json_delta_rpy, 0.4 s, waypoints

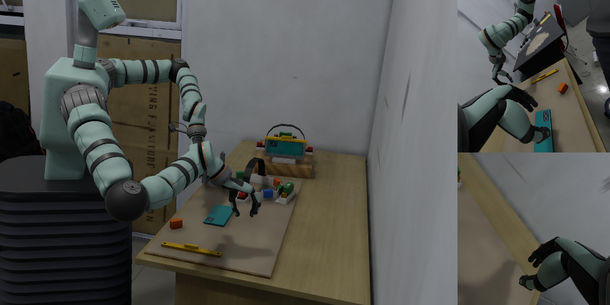R 482 -302 133, 16 -2 -99, 96 -24 16, 27, tips 12 19 105, 18 59 105, 3 59 105. L 381 -32 154, 1 0 -100, -7 100 0, 41, tips 12 -13 104, 18 -66 105, 3 -66 105. Base. Camera 154 -1452 685, 22 93 -30, 98 -21 6

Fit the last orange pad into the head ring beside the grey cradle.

{"right": {"position": {"x": -0.1, "y": 0.2, "z": 0.1}, "thumb": {"thumb_x": -0.1, "thumb_y": 0.2, "thumb_z": 0.0}, "index": {"index_x": 0.0, "index_y": -0.8, "index_z": -0.1}, "middle": {"middle_x": 0.0, "middle_y": 0.1, "middle_z": 0.0}}, "left": {"position": {"x": 0.0, "y": 0.3, "z": 0.0}, "rotation": {"roll": -0.1, "pitch": 0.0, "yaw": 0.0}, "grip": 0.51, "thumb": {"thumb_x": 0.1, "thumb_y": 0.1, "thumb_z": 0.0}, "index": {"index_x": 0.0, "index_y": -0.3, "index_z": 0.0}, "middle": {"middle_x": 0.0, "middle_y": -0.7, "middle_z": 0.1}}, "base": {"forward": -12.0, "left": -63.5, "turn_left": 2.4}}
